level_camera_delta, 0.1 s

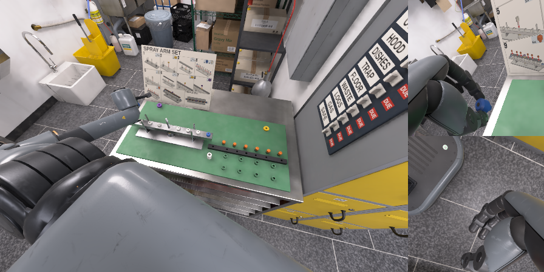R 272 917 -273, -40 62 -67, 31 78 54, 32, tips 17 23 124, 26 71 125, 6 71 124, -15 71 121. L -356 560 555, -7 98 21, 53 21 -82, 5, tips 17 -32 123, 25 -61 124, 6 -45 63, -14 -43 57. Base. Head 31 57. Camera 1559, 0 84 54, 100 0 0

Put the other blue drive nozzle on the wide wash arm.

R500500500500500500499t500500500i500500499m500499500r500500500 L499496489494515506495t503487497i499513495m500500500r500500500 B500500500
